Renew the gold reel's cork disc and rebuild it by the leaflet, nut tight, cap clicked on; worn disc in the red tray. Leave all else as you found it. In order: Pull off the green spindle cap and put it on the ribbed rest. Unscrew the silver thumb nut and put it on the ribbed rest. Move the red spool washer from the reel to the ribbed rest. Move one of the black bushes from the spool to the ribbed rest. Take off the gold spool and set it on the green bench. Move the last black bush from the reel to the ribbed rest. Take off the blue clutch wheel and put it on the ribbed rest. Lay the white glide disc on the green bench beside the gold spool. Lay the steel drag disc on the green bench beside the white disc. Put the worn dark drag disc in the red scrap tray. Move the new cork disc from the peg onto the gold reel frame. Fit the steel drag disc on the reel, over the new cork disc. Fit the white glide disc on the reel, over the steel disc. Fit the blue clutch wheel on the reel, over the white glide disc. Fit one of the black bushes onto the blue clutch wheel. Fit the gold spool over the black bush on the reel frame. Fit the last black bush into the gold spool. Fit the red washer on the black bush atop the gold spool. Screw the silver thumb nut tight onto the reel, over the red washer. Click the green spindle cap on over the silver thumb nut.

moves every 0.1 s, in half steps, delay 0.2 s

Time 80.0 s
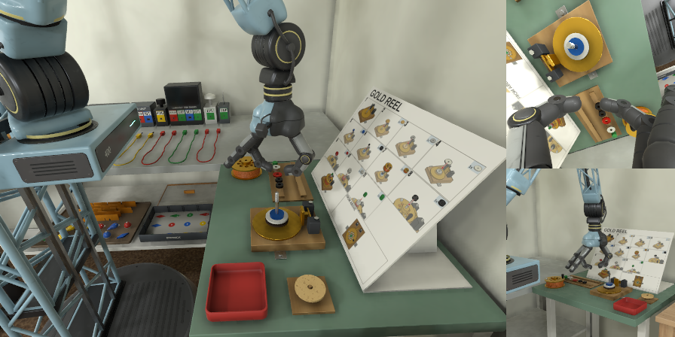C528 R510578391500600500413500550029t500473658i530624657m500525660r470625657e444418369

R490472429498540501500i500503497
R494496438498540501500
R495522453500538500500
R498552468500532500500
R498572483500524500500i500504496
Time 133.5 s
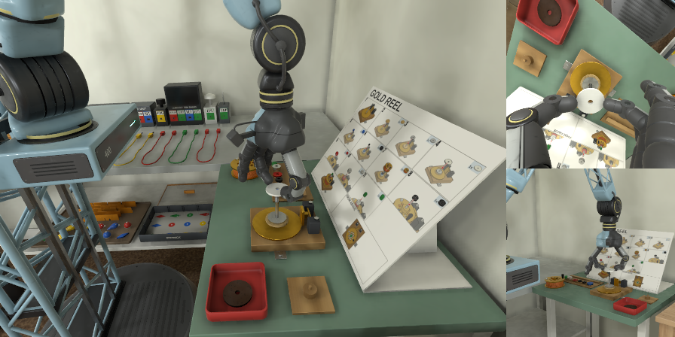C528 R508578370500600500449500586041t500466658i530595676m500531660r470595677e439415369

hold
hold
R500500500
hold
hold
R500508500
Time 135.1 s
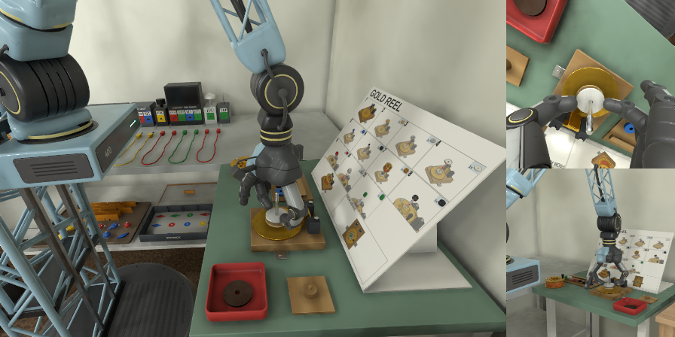C528 R508594370500600500449500586041t500466658i530595676m500531660r470595677e451424366

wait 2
Rt500503499m500495498
Rt500501500m500499500
R500500500t500499500m500501500
R500496500
R500480500t500498500m500502500
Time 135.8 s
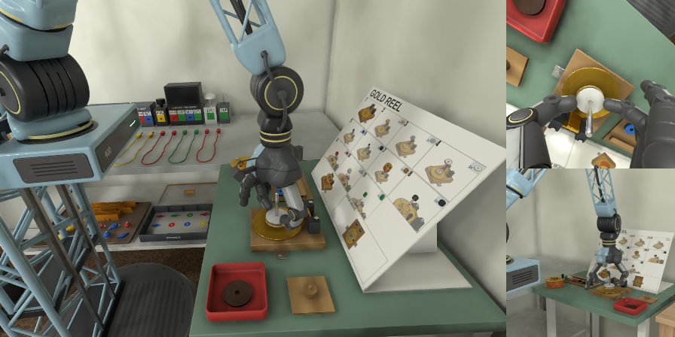C528 R508595370500600500449500586041t500466658i530595676m500531660r470595677e452424366

R500458500t500497500i500507497m500503500r500507497
R500436500t500498500i500518490r500517491
R500428500i500520488r500519489
R500440500501498502500i500518488r500516490
R500460504501494502500t500501499i500516488m500498500r500517487
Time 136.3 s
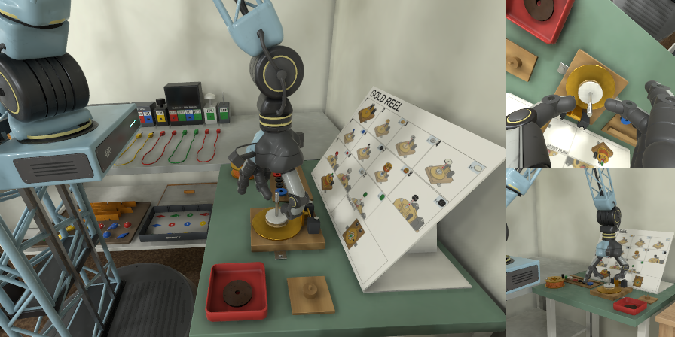C528 R508585370500600499449501586046t500464658i530605671m500533660r470605672e446420367

R503480516501484502500t500504500m500495500
R506490530500474500500t500508500
R509500547500466500500t500508500m500495500
R509510556500462500500m500495500
R511520564500460500500t500500499m500499500
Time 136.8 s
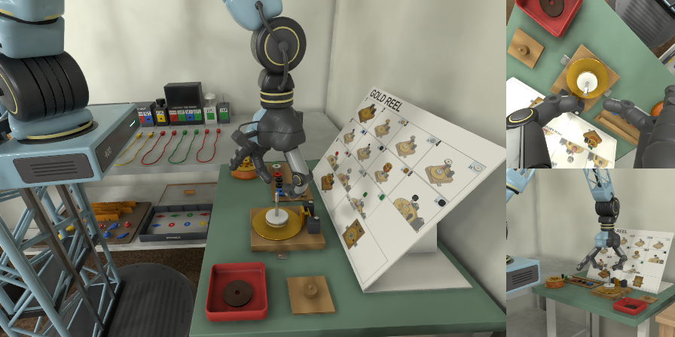C528 R509577374500600500438500578038t500468658i530624657m500530660r470624658e439416369

R509524565500460500500t500501499i500496504m500496499r500498502
R510526566500460500500t500501500i500501500m500498500r500500499
R510526566502460499500t500499500i500499500r500500499
R511528564502460499500t500502499i500499501m500496499r500499501
R511530559500462500500t500499500i500501499m500500501r500503497
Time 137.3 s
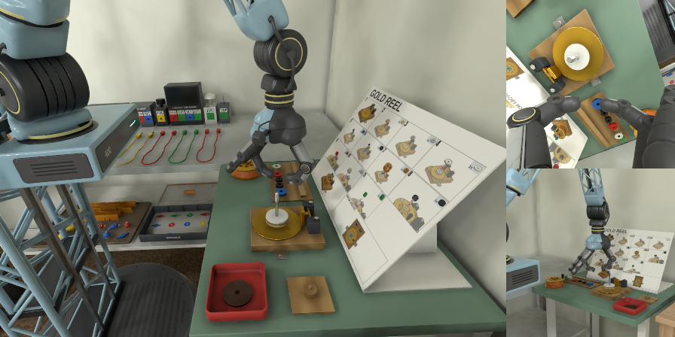C528 R511583392500600500413500549030t500472658i530624658m500525660r470622660e448420371

R508534549500466500500t500502499i500502498m500497499r500503497
R507534537500472500500t500501501i500504496m500502501r500504496
R503528521502480499500r500505496
R501520511502486499500i500505496r500503497
R500512504r500505496
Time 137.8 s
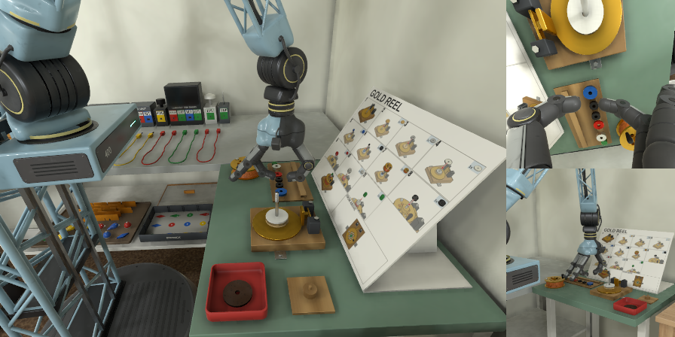C528 R513591403500600500403500524028t500472657i530621660m500523659r470620661e456425373

R500506500500498500500r500502498
R500502500i500501499
hold
hold
R500502500
R502506499
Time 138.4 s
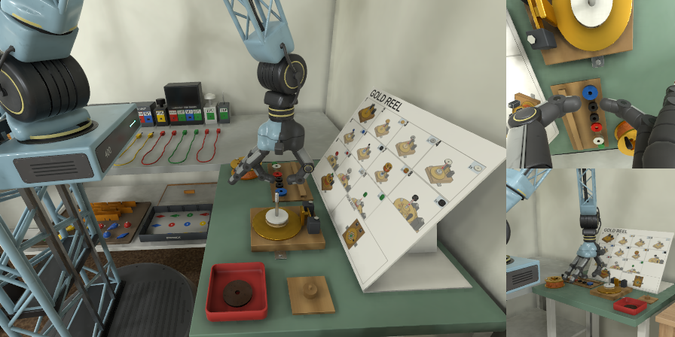C528 R513593404500600500402500520029t500473658i530625657m500525660r470625657e459427373

hold
R500504500
hold
hold
hold
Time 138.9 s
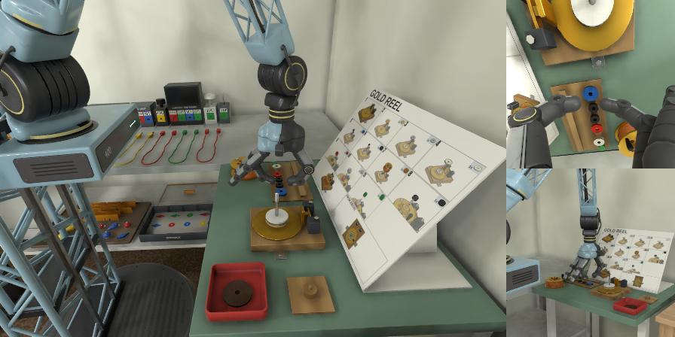C528 R513594404500600500402500520029t500473658i530625657m500525660r470625657e459427373

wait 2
R500516500
R500530500
R501532502
R500522500t500502500m500498500
R498512501t500505500m500495500
R500508500499502498500
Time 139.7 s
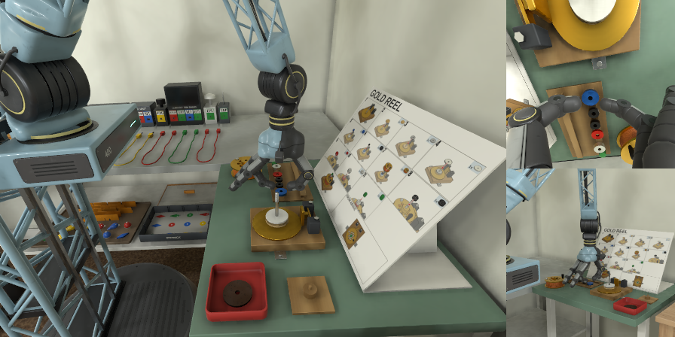C528 R514599404500600500402500520029t500473658i530625657m500525660r470625657e463430374

Rt500504500m500495500
Rt500499500m500499500
Rt500500498i500498502m500497498r500498501
Rt500502498i500494505m500495498r500493506
Ri500493506r500493506
